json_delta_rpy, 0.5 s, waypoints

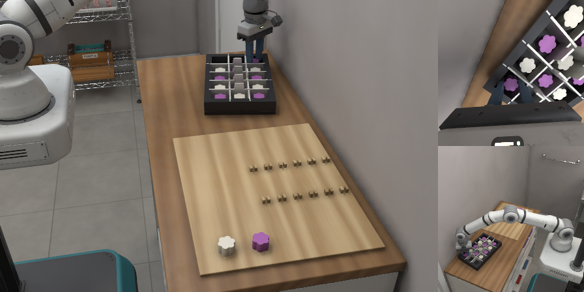R 703 305 49, 0 0 -100, -83 -56 0, 31. Base. Camera 325 -1080 723, 15 80 -57, 98 -19 -1

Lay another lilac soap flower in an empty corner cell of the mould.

{"arm": {"position": {"x": 0.6, "y": 0.2, "z": 1.0}, "rotation": {"roll": 0.2, "pitch": -0.4, "yaw": 0.0}, "grip": 0.31}, "base": {"forward": 0.2, "left": 0.0, "turn_left": 0.0}}
